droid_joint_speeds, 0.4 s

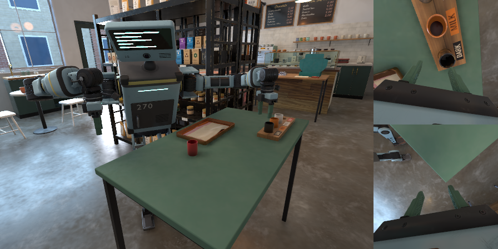R joints 133 57 -88 113 102 -100 -34, 462 -280 153, 1 -1 -100, 100 2 1, 60. L joints 110 79 -67 91 88 -104 -79, 460 546 114, 0 1 -100, 100 0 0, 66. Torso joints 373. Base. Camera 1292 -172 437, -89 29 -34, 32 95 -3

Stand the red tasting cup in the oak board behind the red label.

[0.01, 0.00, 0.01, 0.00, 0.01, -0.01, 0.00, 0.45, 0.22, -0.33, -0.20, 0.35, 0.11, -0.04, 0.71, 0.34, -0.006, 0.000, 0.000, 0.000]
